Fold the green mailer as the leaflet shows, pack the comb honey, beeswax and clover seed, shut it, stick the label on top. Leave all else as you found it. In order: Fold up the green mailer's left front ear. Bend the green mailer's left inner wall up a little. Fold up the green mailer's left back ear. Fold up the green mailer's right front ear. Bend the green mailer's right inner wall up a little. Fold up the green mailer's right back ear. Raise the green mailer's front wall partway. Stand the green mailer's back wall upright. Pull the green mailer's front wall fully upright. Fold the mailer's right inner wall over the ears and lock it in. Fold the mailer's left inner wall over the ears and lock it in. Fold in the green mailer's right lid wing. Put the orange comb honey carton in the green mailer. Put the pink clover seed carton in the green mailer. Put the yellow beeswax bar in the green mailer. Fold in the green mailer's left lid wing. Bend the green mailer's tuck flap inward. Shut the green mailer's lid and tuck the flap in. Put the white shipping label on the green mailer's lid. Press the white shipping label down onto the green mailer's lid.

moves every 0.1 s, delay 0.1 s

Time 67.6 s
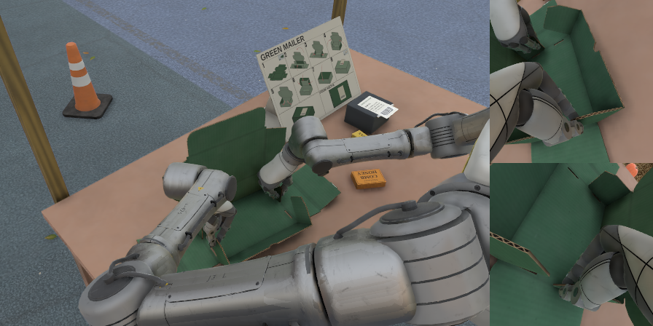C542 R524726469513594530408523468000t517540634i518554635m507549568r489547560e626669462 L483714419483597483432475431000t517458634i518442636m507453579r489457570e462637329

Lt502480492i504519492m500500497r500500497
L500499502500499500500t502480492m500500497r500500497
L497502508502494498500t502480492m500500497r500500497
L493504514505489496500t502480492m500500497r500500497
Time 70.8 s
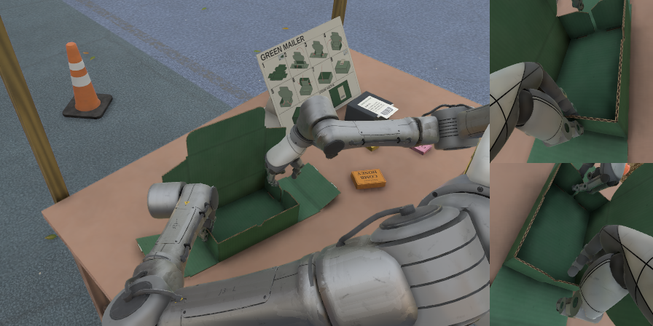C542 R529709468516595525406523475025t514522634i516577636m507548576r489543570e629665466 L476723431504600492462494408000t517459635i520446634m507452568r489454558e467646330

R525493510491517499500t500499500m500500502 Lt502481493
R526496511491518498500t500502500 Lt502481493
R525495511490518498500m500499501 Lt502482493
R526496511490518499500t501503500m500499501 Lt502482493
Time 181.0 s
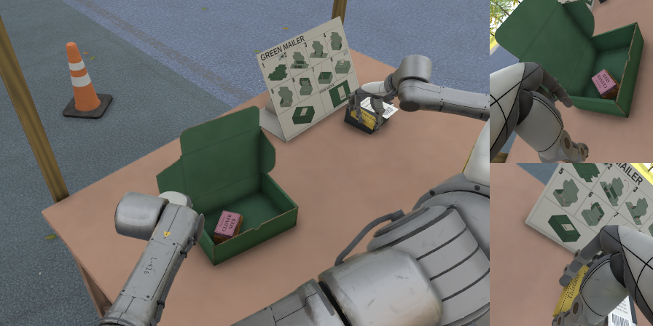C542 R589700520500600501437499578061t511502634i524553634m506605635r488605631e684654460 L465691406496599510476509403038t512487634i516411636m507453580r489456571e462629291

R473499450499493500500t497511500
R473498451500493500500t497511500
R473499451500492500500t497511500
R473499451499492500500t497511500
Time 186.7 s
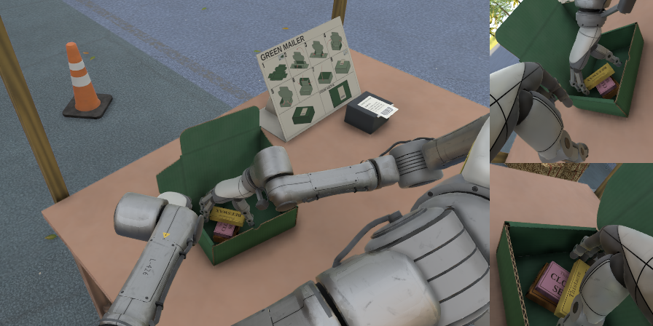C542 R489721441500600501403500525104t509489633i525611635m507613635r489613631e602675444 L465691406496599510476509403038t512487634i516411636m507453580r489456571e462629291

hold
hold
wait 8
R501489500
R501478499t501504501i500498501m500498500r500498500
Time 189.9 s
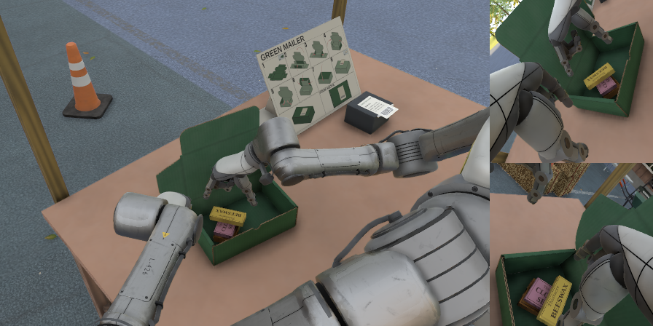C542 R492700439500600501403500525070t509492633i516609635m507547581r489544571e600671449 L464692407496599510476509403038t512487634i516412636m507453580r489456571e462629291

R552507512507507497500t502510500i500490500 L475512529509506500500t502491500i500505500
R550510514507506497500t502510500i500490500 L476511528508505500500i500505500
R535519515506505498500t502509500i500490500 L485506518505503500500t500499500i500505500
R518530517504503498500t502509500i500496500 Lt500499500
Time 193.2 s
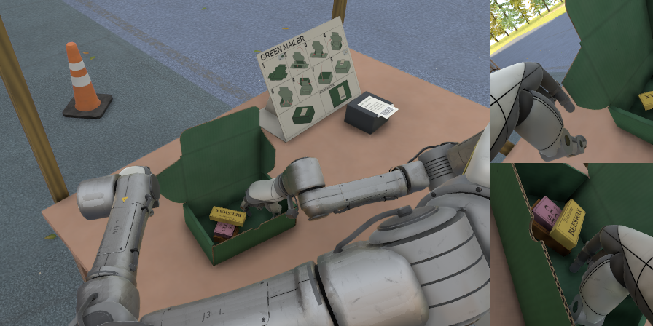C542 R511730452504599513406499535036t512513633i516584635m507547579r489544570e620679446 L445691432516596522505522403024t514477634i517422636m507453580r489456571e460634313

L494493519499487491500
L504496517500491494500
L517499515500495497500
Rr500500501 L524502505
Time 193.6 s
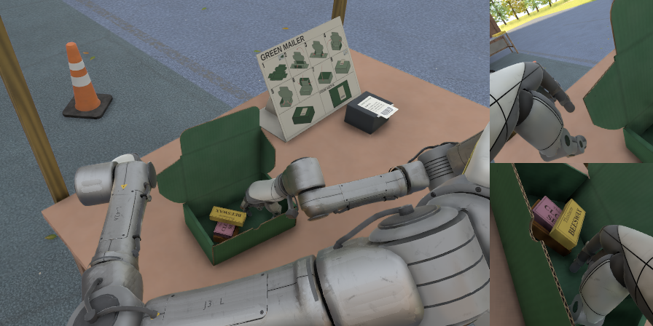C542 R511730452504599513406499535036t512513633i516584635m507547579r489544570e621679446 L442688440525594525525519405024t514477634i517422636m507453580r489456571e461636320

L524501492
L521501481e502503477
L520502476
L521503477
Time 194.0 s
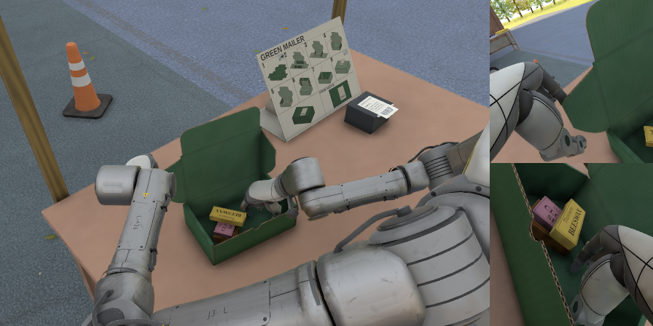C542 R511730452504599513406499535036t513513633i516584635m507547579r489544571e620679446 L451689438524593526527519406024t514477634i516421636m507453580r489456571e462639315

L523505480502501500500
L525506488504500501500
L529506498505500504500
L530503509505499508500i501503499
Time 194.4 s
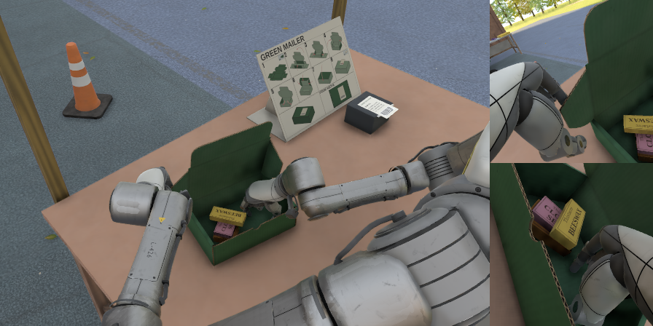C542 R511730452504599513406499535036t512513633i516584635m507547579r489544571e621679446 L460690430523593529527522406025t514477634i516419636m507453580r489456571e465643305

L527501518505498512500i501504499
L525499524503497515500
L523499527500495516500
L519499529499495515500i501500501
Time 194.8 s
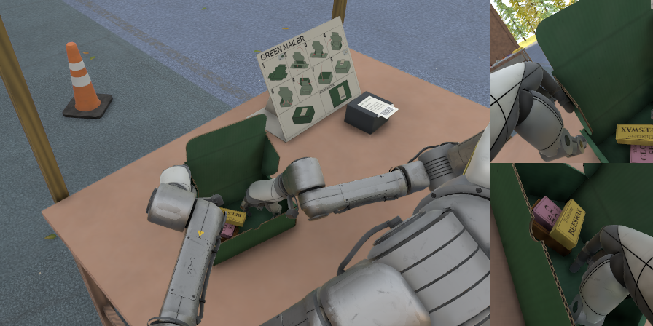C542 R511730452504599513406499535036t513513633i516584635m507547579r489544571e621679446 L469691435508593535526532409023t514477634i516423635m507453580r489456571e475658307

L515499531498497511500i501499501
L509500531498499507500
L502503529i500498501
L497504527500500501500i500497500
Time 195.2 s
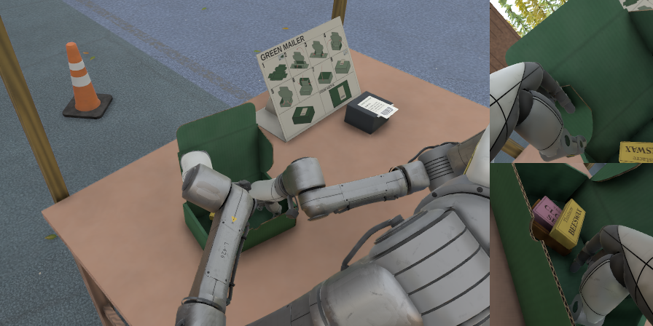C542 R511730452504599513406499535036t513513633i516584635m507547579r489544571e620679446 L474691446492594533525534409023t514477634i517424635m507453580r489456571e482666320

L495504524i500497500
L496503518
L498501509i500495501
hold
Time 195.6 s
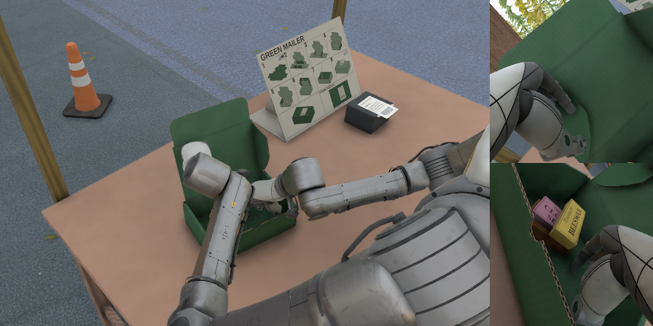C542 R511730452504599513406499535036t513513633i516584635m507547579r489544571e620679446 L473692456491594533525534409022t514477634i517425635m507453580r489456571e483666330

Li499493501
hold
Li499493501
L504500494i499492501
L512499480i499492500
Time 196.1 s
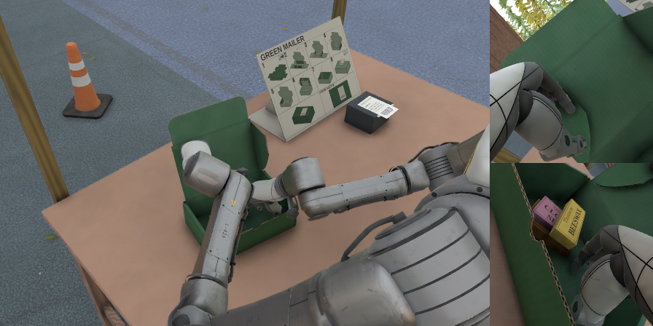C542 R511730452504599513406499535036t513513633i516584635m507547579r489544571e620679446 L473692456491594533525534409023t514477634i517423636m507453580r489456571e483666330

L519498469i499493500
L522498464
L524498463i500498500e506506466
L527498462i500501500
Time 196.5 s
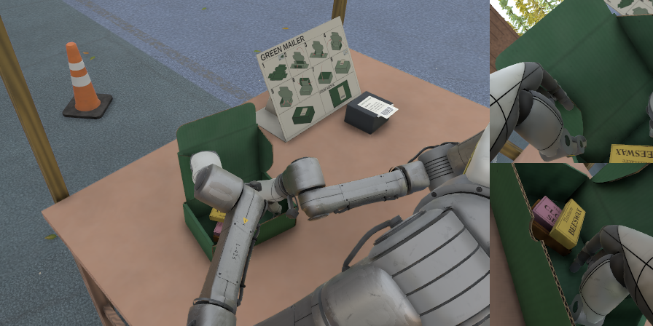C542 R511730452504599513406499535036t513513633i516584635m507547579r489544571e620679446 L480691444491594533525535410026t514477634i516416636m507453580r489456571e486669320

L522499470
L512500484i500504500
Li501504500
hold
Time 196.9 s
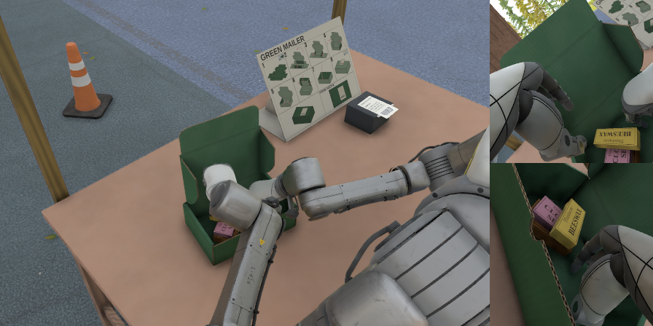C542 R511730452504599513406499535036t513514633i516584635m507547579r489544571e620679446 L487691434491594533525535410025t514478634i516419636m507453580r489456571e489671309

L501500500i500502500
hold
hold
hold
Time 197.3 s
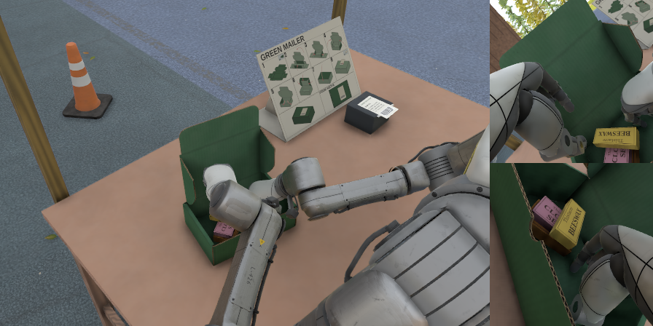C542 R511730452504599513406499535036t513513633i516584635m507547579r489544571e620679446 L488691434491594533525534409024t514478634i516421636m507453580r489456571e489671309

L496480509499497492500t500498501i500504500
L492461517499495485500t500497501
L490450521499494481500t500496501
L490451521499494481500t500497499i500505499
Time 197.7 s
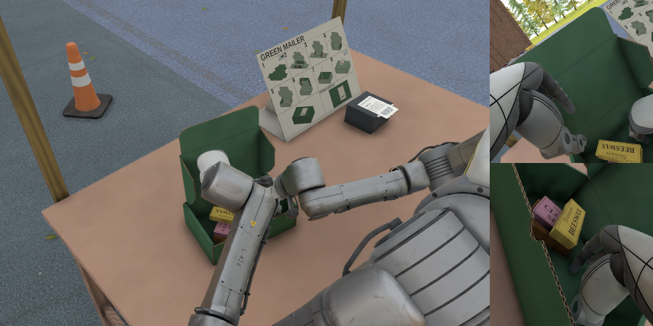C542 R511730452504599513406499535036t513513633i516584635m507547579r489544571e620679446 L486681438502595532533530411021t514476634i516424636m507453580r489456571e485668314

L490450521499494481500t500498500i500501500
L489451521498494482500e479474533
L486456525499495485500e481473534
L483462530499496490500
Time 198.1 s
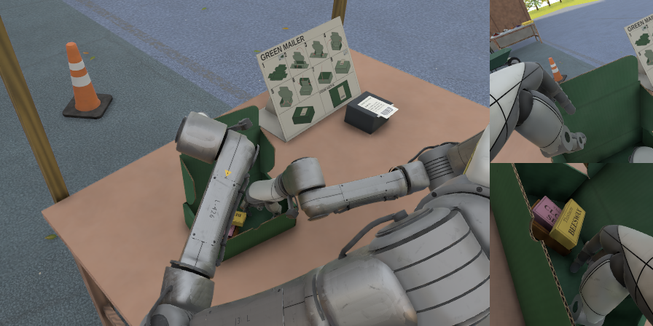C542 R511730452504599513406499535036t513513633i516584635m507547579r489544571e620679446 L482661447525592532547517414018t515473634i516426636m507453580r489456571e476659328

L482475533500498495500
L482488531
L487504522
L493516511t501497500i500503500
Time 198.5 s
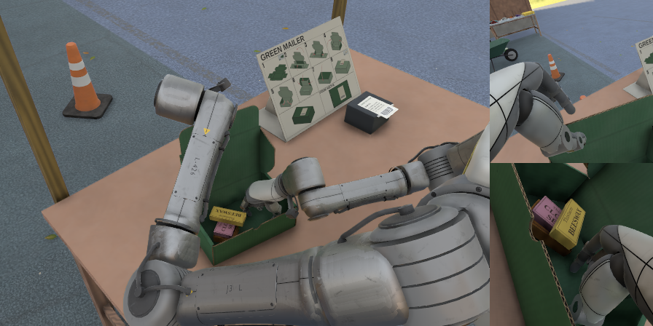C542 R511730452504599513406499535036t513513633i516584635m507547579r489544571e620680446 L475652460531590532550513415018t515473635i516425636m507453580r489456571e471650341

L498524503t501494500i500506500
L500523500i500506500
L501515500t501495500i500506500
Lt501495500i501507500
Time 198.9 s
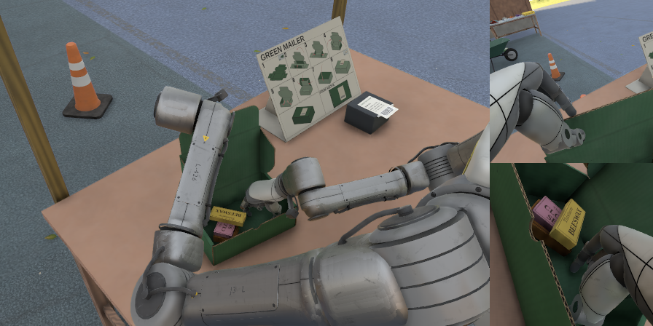C542 R511730452504599513406499535036t513513633i516584635m507547579r489544571e621680446 L474660461530590532550513415010t515468635i516431636m507453580r489456571e474653342

Lt501495500i501507500
Lt501495500i501507500
Lt501495500i501507500
Lt501495500i501507500
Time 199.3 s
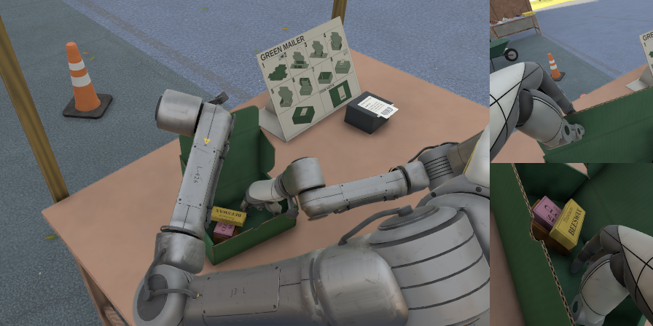C542 R511730452504599513406499535036t513513633i516584635m507547579r489544571e621680446 L474661461530590532550514415000t516462635i517439636m507453580r489456571e474653341

Lt501495500
Lt501495500
Lt500495498i500505498
Lt501490496i501510497m500500498r500500497
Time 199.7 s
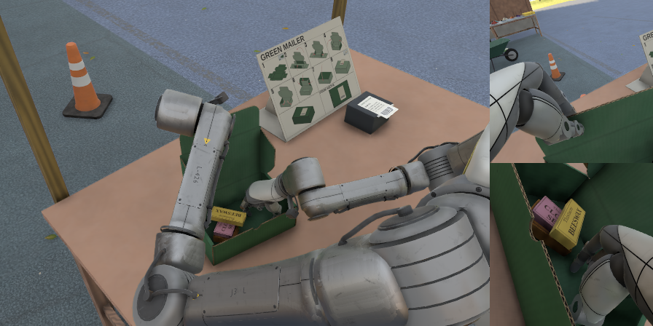C542 R511730452504599513406499535036t513513633i516584635m507547579r489544571e620680446 L474661461530590532550514415000t517459635i518443636m507453580r489456571e474653341

Lt502484493i503515494m500500496
Lt502483494i502513495r500500497
Lt502483494i502514494m500500497r500500497
Lt501484495i501515494m500500497r500500497
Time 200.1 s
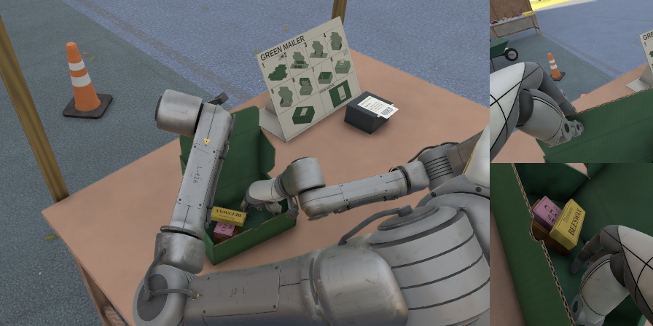C542 R511730452504599513406499535036t513513633i516584635m507547579r489544571e620680446 L474661461530590532550514415000t517459634i518445636m507453576r489456568e474654341

Lt502484495m500500497r500500497
Lt502485495m500500497r500499497
L501500499501500500500t502485494m500500497r500499497
L504501493507500504500t502485494m500500497r500499497
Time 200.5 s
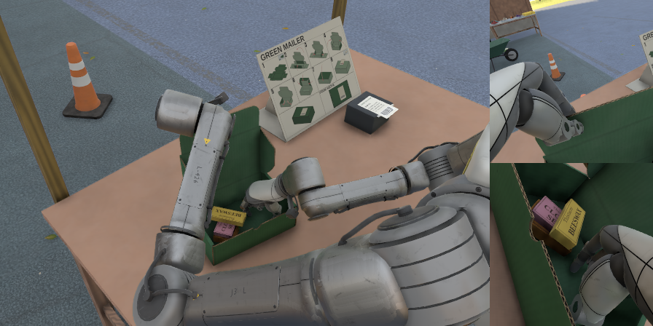C542 R511730452504599513406499535036t513513633i516584635m507547579r489544571e621680446 L474661461530590532550514415000t517458634i518444636m507453573r489456564e474654341

L508502486513500508500t502485495m500500497r500499497
L511503482516500510500t501485495m500499497
L511504482517500510500t501485495r500499498
L509507485517500510500t501485495
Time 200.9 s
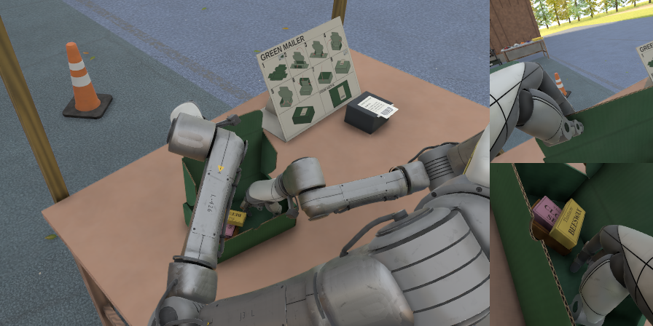C542 R511730452504599513406499535036t513514633i516585635m507547579r489544571e621680446 L477661456520585548548534419000t517458634i518444636m507452569r489454561e479662332

L508509488517500510500t501485495m500499499
L507511489517500510500t501485495
L506513490517500510500t501485495i503516494
L505515491518500510500t501486495
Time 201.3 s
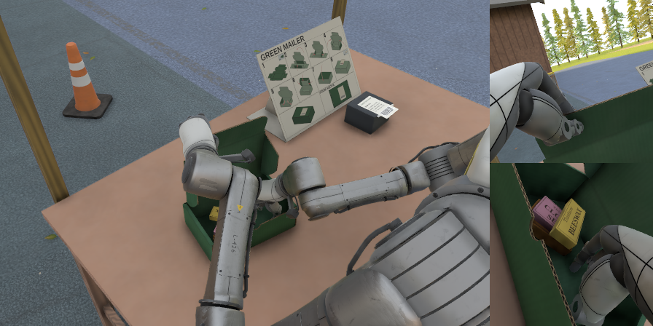C542 R511730452504599513406499535036t513514633i516585635m507547579r489544571e620680446 L480662451509573567541559430000t517457634i518443636m507451568r489454560e491674321

L505516493517500510500t501487495
L504518494517500510500t501488495
L504518495517500510500t500489496i502519493
L504519495517500510500t500489496
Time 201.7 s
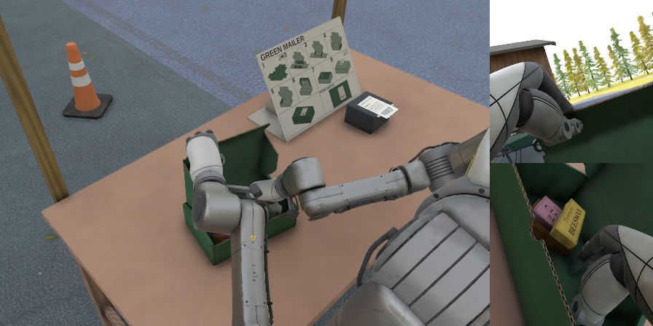C542 R511730452504599513406499535036t513514633i516585635m507547579r489544571e620680446 L482666448500556583531579447000t518455633i518442637m507451568r489454560e507684314

L503519495517500510500t500490497
L502519496517500510500t500488496
L502519497517500510500t500491497i502513495
L502519498516500509500t500496499i501504499
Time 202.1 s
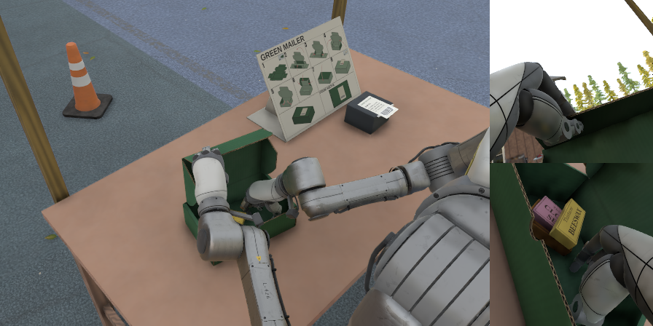C542 R511730452504599513406499535036t513514633i516585635m507547579r489544571e620680446 L483670446493533594518593469000t517457634i518443636m507451567r489454560e521689313

L501518499513500507500t500500499i500499500
L501514499t500500499
L501510499499500500500i500499500
L502508498495500497500t500501500
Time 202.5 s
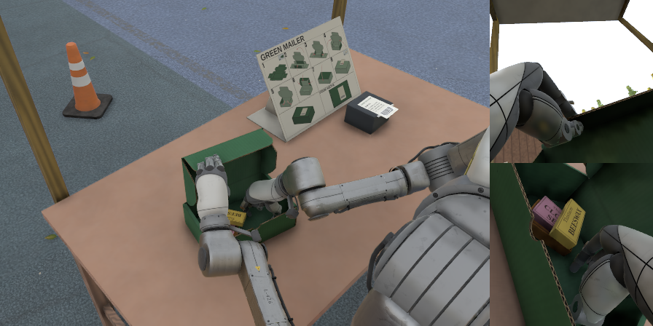C542 R511730452504599513406499535036t513514633i516584635m507547579r489544571e620680446 L483675446491518598510598483000t517458634i518441636m507451567r489454560e527691316

L502506498495500497500t499503500i499497500
L502506498495500497500t499507500i498490499m500501504r500501503
L501507498494500497500t498511500i498487497m500502507r500502506
L501508499494500496500t498512500i498479496m500501508r500503507
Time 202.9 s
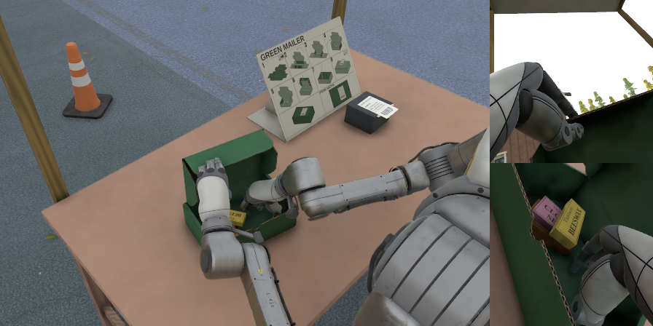C542 R511730452504599513406499535036t513514633i516584635m507547579r489544571e620680446 L484677444492525596514596476004t516463634i516433637m507452570r489454561e527691314

L500509499493500496500t498512500i499481495m500500503r500502507
L500510498492500495500t498511500i500483496m500500502r500500503
L501510499492500495500t499509501i501488498m500500505r500500503
L501510500492500495500i501494500r500500503
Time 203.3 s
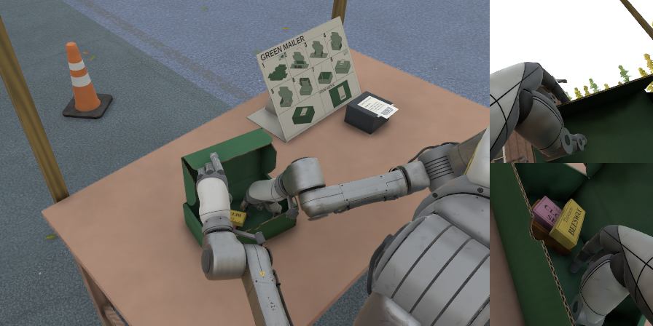C542 R511730452504599513406499535036t513514633i516584635m507547579r489544571e620680446 L485681443494535593519592467030t514477634i515408632m507453575r489456569e526690311

L500511501492500495500t500501500i501502501m499500503r500500504
L499512502492500495500i500508503m499500502r500500501
L499512502492500495500i500512503
L500508502494500497500i500515503m500500501
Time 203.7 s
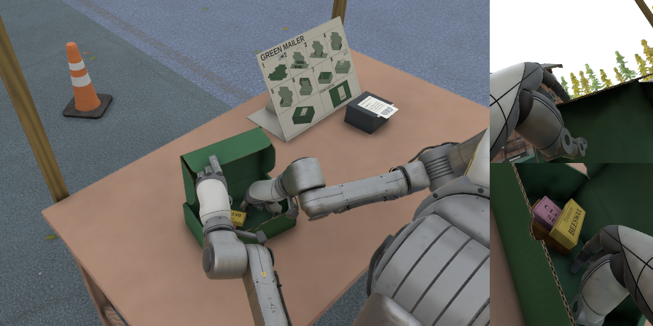C542 R511730452504599513406499535036t513514633i516584635m507547579r489544571e620680446 L485686443496545589526587457036t514480634i516403633m506453580r489457572e525690309

Li501516501
Li501516501m500500499
Li502516500
L500502501i501514500
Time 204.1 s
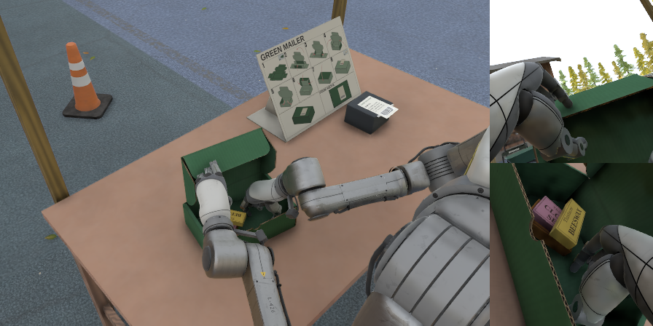C542 R511730452504599513406499535036t513514633i516584635m507547579r489544571e620680446 L485687443497548588527585455030t514480634i516414636m506453580r489457571e524690309

Li501512499
hold
L501495500t499503500i500504499
L502479498499500499500t499507500i500498500
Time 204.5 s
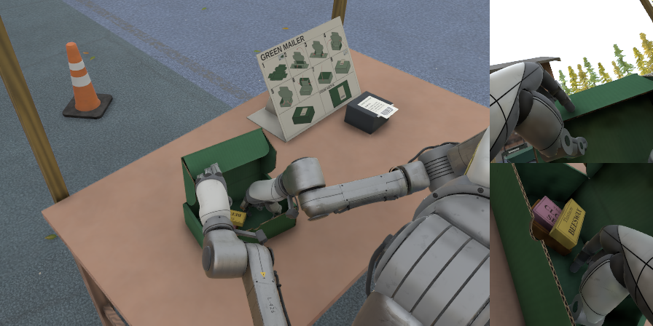C542 R511730452504599513406499535036t513514633i516584635m507547579r489544571e620680446 L485687443497548588527585454026t514480634i517422636m506453580r489457571e524690309

L502464499498500499500t498510500i499491500
L498457504497500499500i500487500
R503509500t500500501i500504501 L498457505495500497500i499488500
R503505500t499499501i500505501m500500501 L503458496491500494500
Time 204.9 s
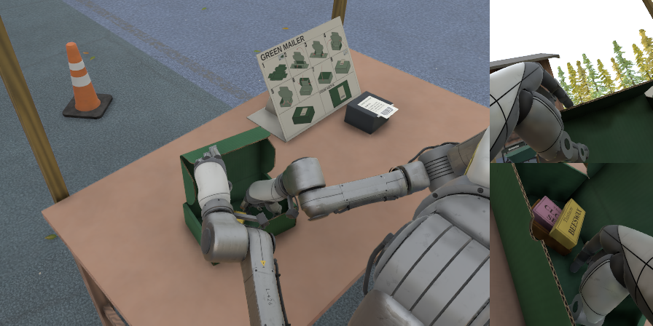C542 R511730452504599513406499535036t513514633i516584635m507547579r489544571e620680446 L484673444498551586529583451040t512489634i517412635m506453580r489457571e519688308

R503500500t499497501i500506501 L509463488487500493500
R502496500t499496500i500507500m500500501r500500501 L512471489485498495500
R502485500i500507500 L513481498483497497500
R502465498500501500500 L513488506481495499500
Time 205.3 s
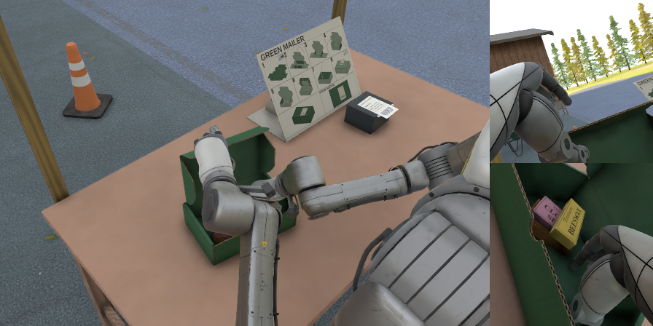C542 R512729452505599513406500535042t512511634i516590635m507547580r489544571e621680446 L488660440501566575536570438044t512490634i516408636m506453580r489457571e506683308

R505451496t500502500i500496500e497491512 L512491511480494501500
R511451494t501505500i500492500e501491513 L511492512481494502500
R522458492499499500500t501509500i500489500 L511493513480494501500
R537470489498498500500t501509500i500489500 L511494514478494501500e478477555
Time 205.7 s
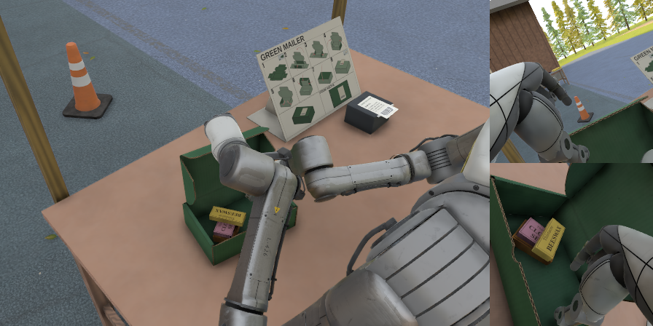C542 R515711450504599513407499536037t512513634i516586635m507547580r489544572e621677450 L492658444496584555541551425044t512490634i516408636m506453580r489457571e498678322

R549480490498497500500t501508500i500489500 L510494515477494500500
R552486497498496501500t501507500i500495500 L508495516478495500500
R550487508497494503500t501507500i500496500 L505496516480496499500
R546487522496491504500t500503499i501493499r500500499 L501499516482497498500
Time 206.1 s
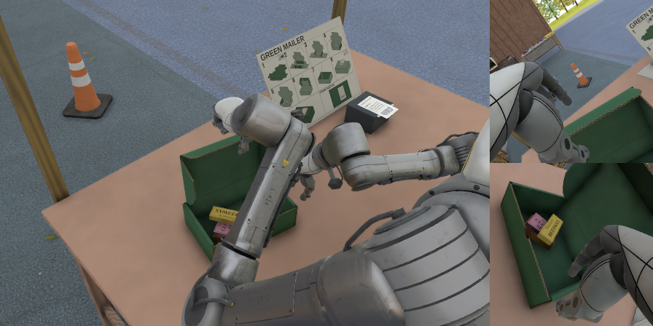C542 R533703448502599510405498531022t514523634i516576635m507547580r489544572e636677452 L495656449493596526548526416044t512490634i516408636m506453580r489457571e491669345

R539489533497489505500t500499500i500499500r501500500 L498501516483498496500
R530492538497488505500t500501500i500499500r501500500e550461530 L495503516485499495500
R518495539496486504500t500506499i500495499r500500499e535457533 L492504517486499494500
R501499541496484503500t501517496i502483495m500500497r499500497 L489507519485499492500
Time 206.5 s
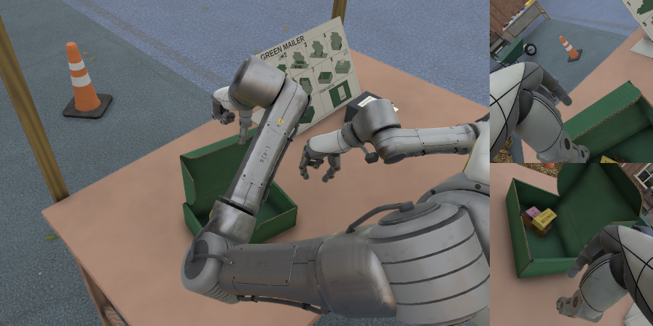C542 R547699461494600505402493516019t514525634i516573635m507547580r490544571e660666461 L494657456499600503551503414044t512490634i516408636m506453580r489457571e489659361

R488503543496482502500t500501500i500502500m500500501r499500500 L486508521484500490500
R479505544496481501500m500500501 L485510522484500490500
R475505544495481501500 L485510522484500491500e494463529
R474505543495481501500 L486509522484500491500e493456530
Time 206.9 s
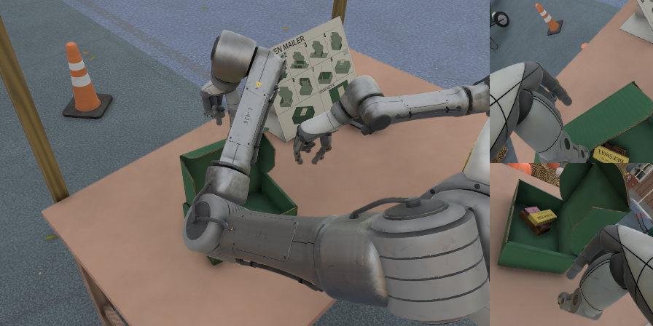C542 R542701479491600497401491490014t515529634i517572635m507547580r489544571e660648476 L489661464512597479549476417044t512490634i516408636m506453580r489457571e490649374

R475504544496481501500e452476522 L488506518487500492500e496460526
R474504543497481501500 L494503509494500495500e499478515
R473505538496482501500
R471506530497483501500
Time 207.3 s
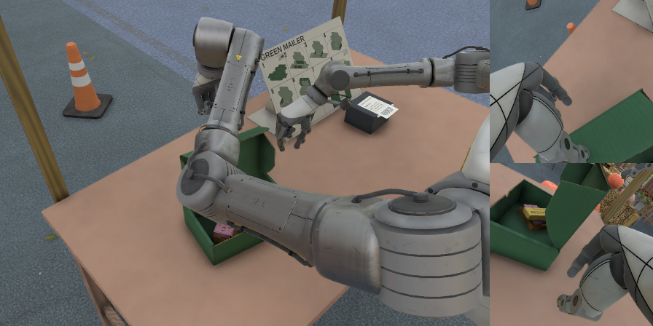C542 R532704498492599489407488465017t515528634i517574635m507547580r489544571e642638486 L486664470521591464546458422044t512490634i516408636m506453580r489457571e488635384

R469510517498486501500
R467516500499491500500
R465521485500495500500
R463524474
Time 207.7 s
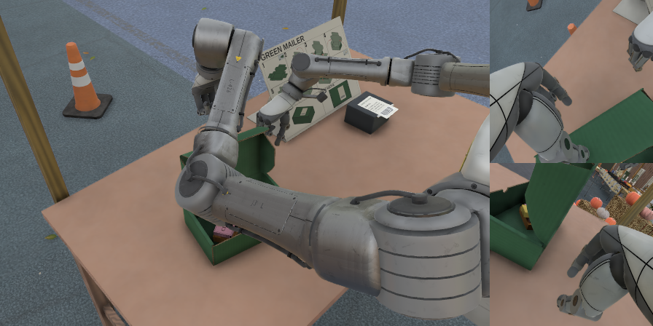C542 R518709503493598483415485450017t515528634i517574635m507547580r489544571e616639484 L486664470521591464546459422044t512490634i516408636m506453580r489457571e488635383

R468521474
R482511484 L500499498
R495502494
hold
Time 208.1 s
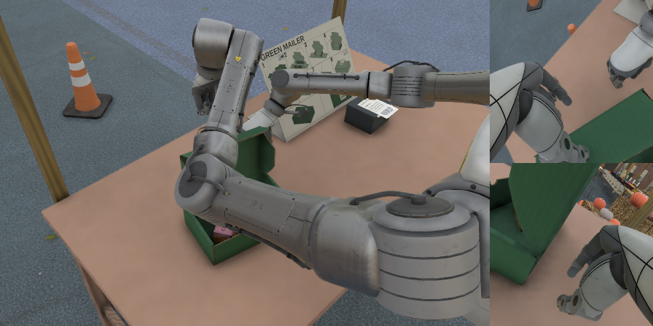C542 R507717495493598483415486449017t515528634i517574635m507547580r489544571e603643478 L485664470521591465546459421044t512490634i516408636m506453580r489457571e488635383

hold
hold
hold
R500498497 L500499497
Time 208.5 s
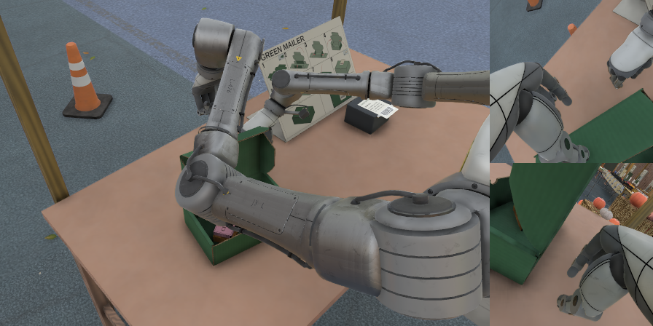C542 R508717495493598484415486449017t515528634i517574635m507547580r489544571e603643478 L486664470521591465546459422044t512490634i516408636m506453580r489457571e488635383

R500498497 L500499496
L500499497
hold
hold
L501506496498499499500
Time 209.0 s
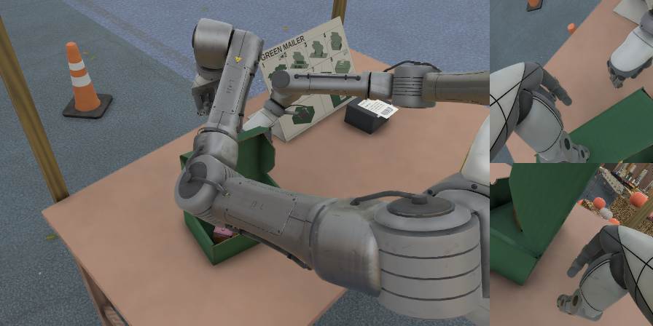C542 R507716495493598484415486449017t515528634i517574635m507547580r489544571e603643478 L485664469521591465546459421044t512490634i516408636m506453580r489457571e487635383

L502513494496499498500
L503518494495499497500e501498501
L504517493495499497500e497495499
L506514488e495502494
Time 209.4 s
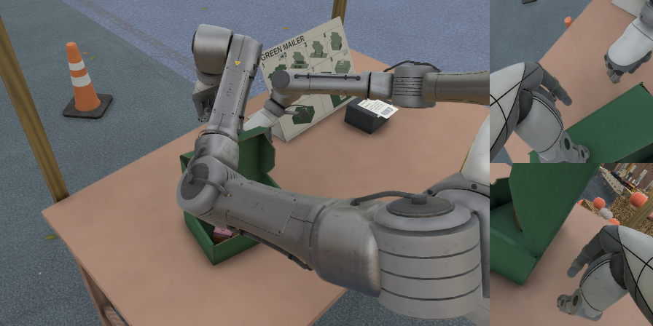C542 R507716495493598484415486449017t515528634i517574635m507547580r489544571e603643478 L486668468524589461546454424044t512490634i516408636m506453580r489457571e488636383

L509512484
L510512481
R499499497 L511512481t500499500i500501500
R489501490 L511512481t500497500i500503500
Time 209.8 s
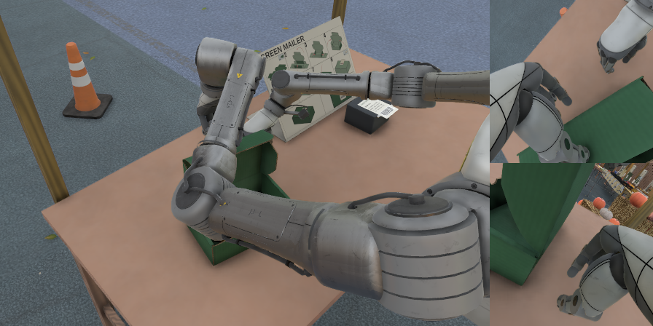C542 R507716495493598484415486449017t515528634i517574635m507547580r489544571e603643478 L489674463525588459546452425044t512491634i516408636m506453580r489457571e486640378

R479502482500500499500e474497490 L510513482501500500500t500489500i501511500m501500498r500500498
R473503478e468497487 L509513482502500501500t501479498i502520498m501500496r500500497
R472504477e468498484 L510513482504500502500t502471495i503527495r500500497
R473504477e468499482 L510512483508500506500t499503500i499495500m500500502r500500502
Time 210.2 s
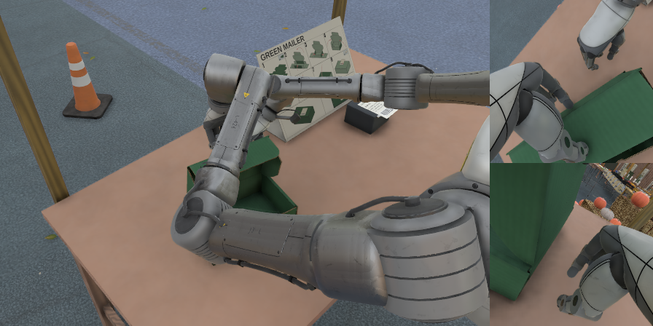C542 R500718489494598483415486449017t515528634i517574635m507547580r489544571e596643475 L494679456525588460546453425032t513483634i517417635m507453578r489457570e486647371

R476503478 L510511483513500509500t499507501i499492501
R480502479 L511511483516501510500t498510501i498489501
R484502479 L510512483517501510500t499505500i499494500
R489502479 L509513485517500510500i500498500
